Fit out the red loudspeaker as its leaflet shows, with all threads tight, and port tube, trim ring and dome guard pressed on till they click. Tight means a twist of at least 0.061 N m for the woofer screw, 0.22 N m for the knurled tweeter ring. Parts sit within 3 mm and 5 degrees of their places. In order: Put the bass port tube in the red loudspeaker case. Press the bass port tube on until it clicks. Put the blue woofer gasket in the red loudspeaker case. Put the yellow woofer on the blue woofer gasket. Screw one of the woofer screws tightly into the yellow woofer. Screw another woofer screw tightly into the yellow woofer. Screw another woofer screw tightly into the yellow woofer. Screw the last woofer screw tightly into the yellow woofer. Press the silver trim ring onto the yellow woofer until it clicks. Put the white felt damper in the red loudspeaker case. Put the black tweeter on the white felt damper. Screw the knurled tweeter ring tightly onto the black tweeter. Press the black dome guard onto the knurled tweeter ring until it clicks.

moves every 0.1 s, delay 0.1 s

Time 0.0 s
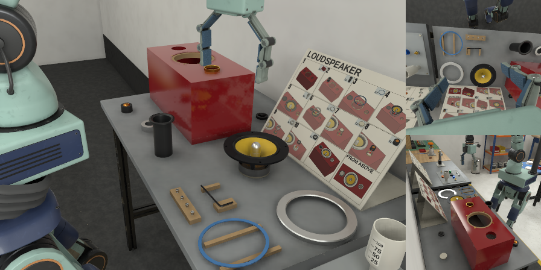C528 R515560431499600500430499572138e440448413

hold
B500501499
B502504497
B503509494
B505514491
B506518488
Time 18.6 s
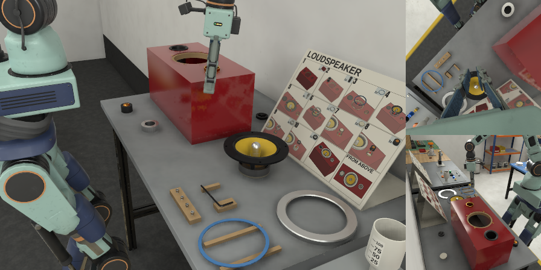C528 R505579464488599499504501600020e443456474

R504509445499506501500
R504510445499506501500
R503512444499506501500
R502513445499506501500
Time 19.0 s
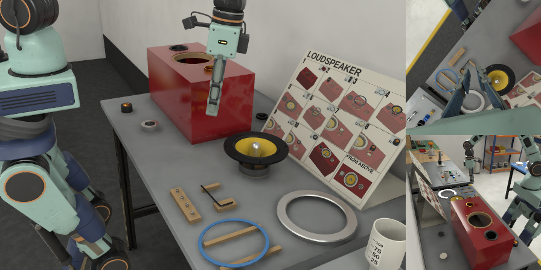C528 R507583440486599500514502599020e449460466

R502514446499506501500
R502515446499506501500
R501517447499506501500
R501519448500506500500
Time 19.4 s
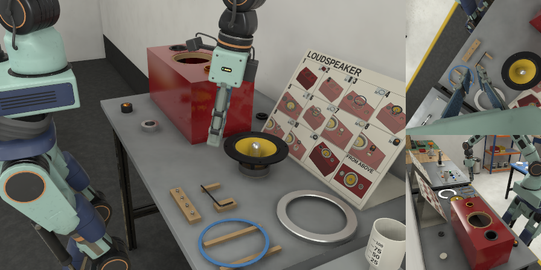C528 R508589417484599501523502597020e457468455

R501522448500506500500
R500525449499506501500
R499529452499506501500
R499533456499506501500
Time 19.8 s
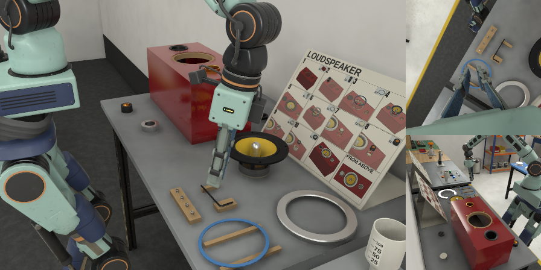C528 R508599395482598503531502595020e464481442

R499538460499506500500
R499541468499505500500
R499543478500505500500
R500537488500504500500
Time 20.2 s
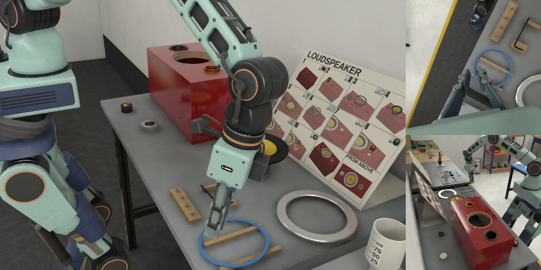C528 R507616379481598505539503592020e468498429

R500528495499502500500
R501516500
R500506501
hold
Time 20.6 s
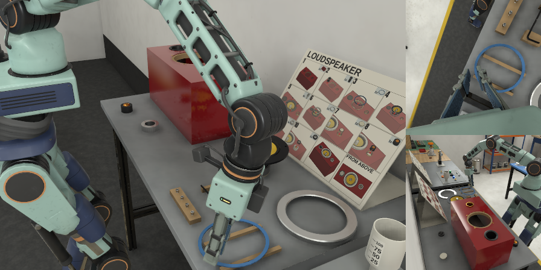C528 R507626377480598506542503591020e470509425

R500500500
hold
R502503500501501500500
R505507501502501499500
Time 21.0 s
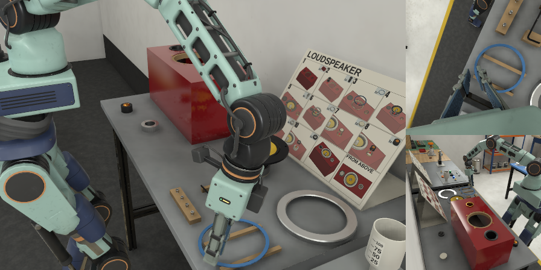C528 R507626377481598506542503591020e470508426

R505508501
R503506500
R500505500
R500505500
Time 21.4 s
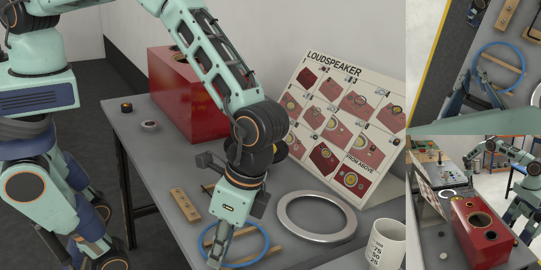C528 R509629377481598507543501590020e471512424

R500504500
hold
hold
R500500500500500500487
